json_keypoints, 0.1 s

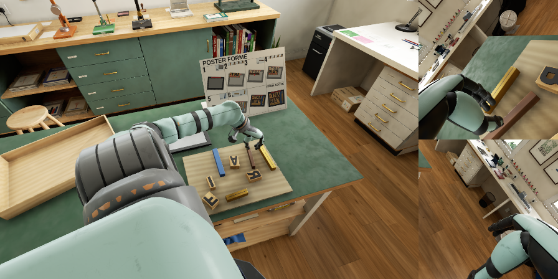R 414 -224 1061, 0 0 -100, 100 0 0, 81, tips 13 -10 103, 18 89 104, 3 90 105. L 430 450 869, 0 0 -100, -91 41 0, 19, tips 13 -23 104, 18 -55 105, 3 -55 105. Base. Head 61 46. Camera 50 71 1475, 30 61 -73, 88 -48 -3
{"right": {"points": [414.3, -224.2, 1181.3, 363.7, -224.3, 1061.4, 464.3, -224.3, 1061.2], "thumb": [12.6, -10.3, 103.3], "index": [17.8, 89.0, 104.3], "middle": [3.4, 89.6, 105.3]}, "left": {"points": [429.6, 450.3, 988.9, 411.9, 458.0, 868.8, 447.6, 441.9, 868.9], "thumb": [12.8, -23.3, 104.5], "index": [17.6, -54.9, 105.2], "middle": [3.1, -55.0, 105.4]}, "base": [0.0, 0.0, 0.000], "head": [1.070, 0.806]}

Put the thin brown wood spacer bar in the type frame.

{"right": {"points": [413.4, -224.0, 1181.5, 363.0, -224.0, 1061.5, 463.6, -224.0, 1061.4]}, "left": {"points": [429.2, 449.8, 989.0, 411.4, 457.6, 869.0, 447.0, 441.6, 869.0], "thumb": [12.8, -23.0, 104.4], "index": [17.6, -55.0, 105.0], "middle": [3.1, -55.3, 105.2]}, "base": [0.0, 0.0, -0.001]}
